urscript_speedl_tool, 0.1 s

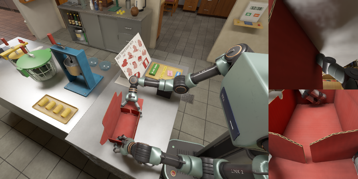R -43 771 432, -15 50 -85, -98 0 18, 126, tips 0 -82 142, 12 75 146, -12 72 147. L -110 770 243, -60 69 40, -57 -1 -82, 4, tips 0 12 145, 12 -11 146, -12 -6 144. Base. Camera 796, -1 76 65, 100 1 0

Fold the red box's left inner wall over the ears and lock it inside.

speedl(in_tool([0.005, 0.002, 0.004, -0.01, 0.04, 0.00]), a=5) # right
rq_move(6) # right
set_thumb([0.000, 0.000, 0.000]) # right
set_index([0.000, 0.000, 0.000]) # right
set_middle([0.000, 0.000, 0.000]) # right
speedl(in_tool([0.004, 0.003, 0.000, 0.00, 0.00, 0.00]), a=5) # left
rq_move(254) # left
set_thumb([0.000, 0.000, 0.000]) # left
set_index([0.000, 0.000, 0.000]) # left
set_middle([0.000, 0.000, 0.000]) # left
set_base([0.000, 0.000, 0.00])
